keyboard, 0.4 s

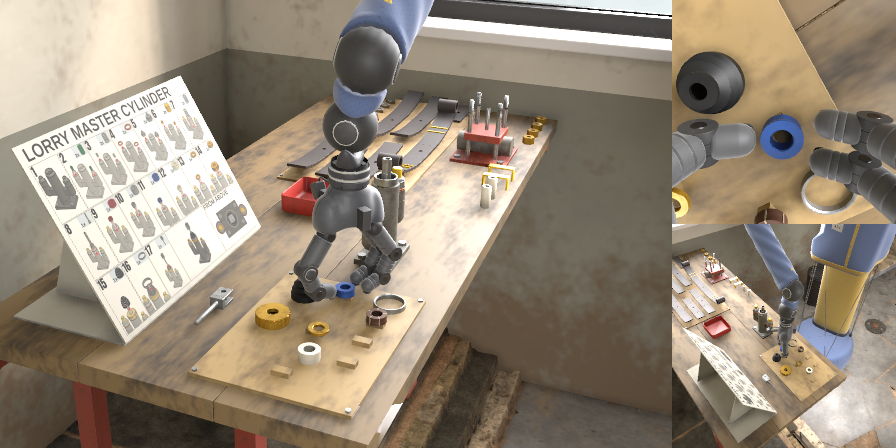R 28 617 1113, 0 100 1, 84 -1 54, 38, tips 0 -31 159, 15 30 160, -15 30 160. Base. Camera 629, 1 41 91, 100 -2 0

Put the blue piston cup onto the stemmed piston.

> w1 x14 thumb 0 1 0 index 0 -5 0 middle 0 -4 0
